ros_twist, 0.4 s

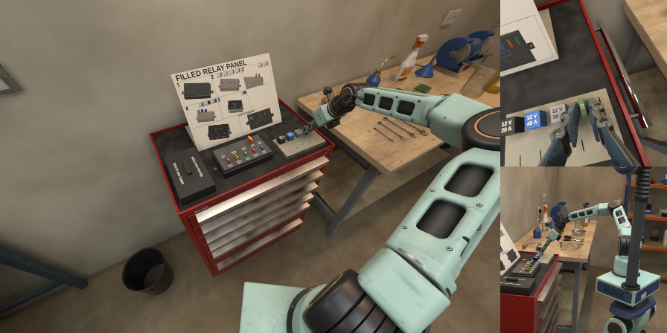R 717 -40 48, 45 29 -85, 54 -84 0, 18. Camera -2 142 609, 65 6 -76, 9 -100 0

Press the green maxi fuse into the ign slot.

twist: {linear: {x: 0.000, y: 0.000, z: -0.001}, angular: {x: 0.00, y: 0.00, z: 0.00}}
gripper: {position: 0.000}
